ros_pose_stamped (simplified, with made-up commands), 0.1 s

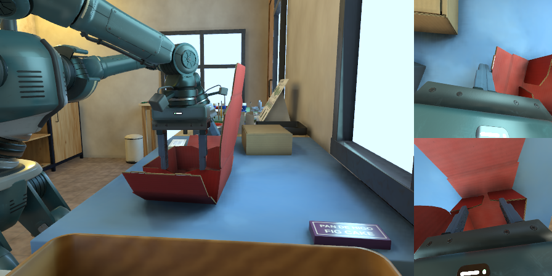R 517 -119 85, 2 1 -100, -100 -2 -2, 70. L 532 255 68, 46 0 -89, -1 -100 0, 0. Base. Camera 690 -740 250, -19 97 -17, 98 19 -1
right_pose: {position: {x: 0.5167, y: -0.1190, z: 0.0852}, orientation: {x: -0.714, y: 0.701, z: -0.003, w: 0.009}}
right_gripper: {position: 0.0701}
left_pose: {position: {x: 0.5324, y: 0.2550, z: 0.0675}, orientation: {x: -0.972, y: 0.006, z: -0.236, w: 0.001}}
left_gripper: {position: 0.0000}
base: {forward: 0.0000, left: 0.0000, turn_left: 0.000}

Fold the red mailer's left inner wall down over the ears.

right_pose: {position: {x: 0.5171, y: -0.1201, z: 0.0732}, orientation: {x: -0.714, y: 0.701, z: 0.004, w: -0.001}}
right_gripper: {position: 0.0661}
left_pose: {position: {x: 0.5334, y: 0.2237, z: 0.0915}, orientation: {x: -0.971, y: 0.007, z: -0.239, w: 0.002}}
left_gripper: {position: 0.0120}
